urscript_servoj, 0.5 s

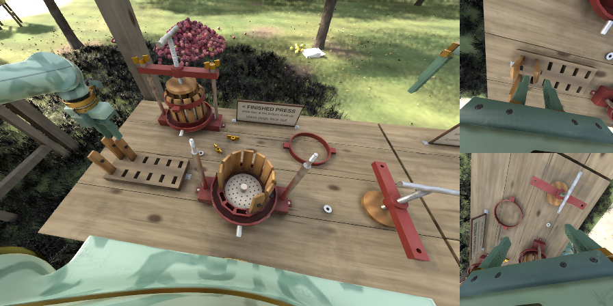R joints 134 60 -112 91 -116 125 -139, 471 -383 1172, 0 0 -100, -83 -56 0, 110. L joints 112 76 -115 99 121 -95 50, 436 459 973, 0 -1 -100, 0 -100 1, 29. Torso joints 341. Base. Head 9 54. Camera 138 11 1367, 58 9 -81, 15 -99 0
servoj([2.3334, 1.0489, -1.9489, 1.5937, -2.0194, 2.1858, -2.4231]) # right
rq_move(0) # right
servoj([1.9518, 1.3291, -2.0076, 1.7266, 2.1121, -1.6539, 0.8797]) # left
rq_move(187) # left
set_torso([0.341])
set_base([0.000, 0.000, 0.0000])
set_head([0.1518, 0.9413])

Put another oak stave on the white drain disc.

servoj([2.3329, 1.0480, -1.9491, 1.5926, -2.0193, 2.1857, -2.4234]) # right
servoj([1.9136, 1.3151, -2.0126, 1.7149, 2.0781, -1.6047, 0.8688]) # left
set_base([0.000, 0.000, -0.0001])
set_head([0.1493, 0.9417])
